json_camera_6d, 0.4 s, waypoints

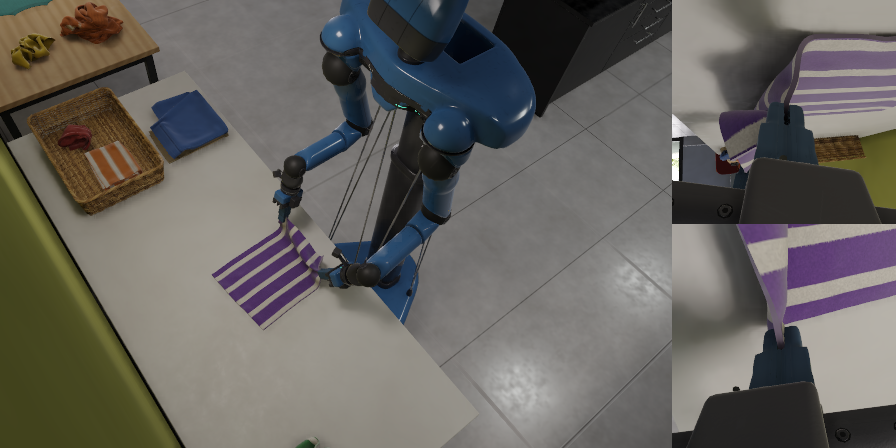R -188 -24 1997, -23 75 62, -67 34 -66, 3. L -44 168 1906, -65 5 76, -69 39 -61, 3. Base. Camera 2554, 8 -55 -83
{"right": {"position": [-0.188, -0.024, 1.997], "rotation": [0.704, 0.573, -0.421, -0.671, 0.341, -0.658], "gripper": 0.003}, "left": {"position": [-0.044, 0.168, 1.906], "rotation": [0.326, 0.919, 0.220, -0.691, 0.391, -0.608], "gripper": 0.003}, "base": [0.000, 0.000, 0.000]}

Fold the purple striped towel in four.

{"right": {"position": [-0.227, -0.009, 1.953], "rotation": [0.711, 0.570, -0.412, -0.677, 0.396, -0.620], "gripper": 0.000}, "left": {"position": [-0.073, 0.182, 1.874], "rotation": [0.371, 0.895, 0.248, -0.696, 0.445, -0.564], "gripper": 0.001}, "base": [0.000, 0.000, 0.000]}
